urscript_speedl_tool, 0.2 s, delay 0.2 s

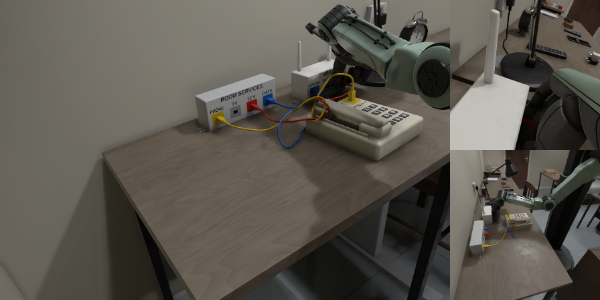R 315 392 960, -14 95 28, 90 0 44, 0, tips 20 42 127, 25 68 130, 8 54 75, -14 51 67. Base. Camera 1172, -6 51 86, 99 11 0

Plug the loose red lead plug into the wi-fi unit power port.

speedl(in_tool([0.000, 0.000, 0.000, 0.00, 0.00, 0.00]), a=5)
rq_move(255)
set_thumb([-0.030, -0.089, 0.045])
set_index([-0.022, 0.088, 0.062])
set_middle([0.000, 0.000, 0.000])
set_ring([0.000, 0.000, 0.000])
set_base([0.000, 0.000, 0.00])
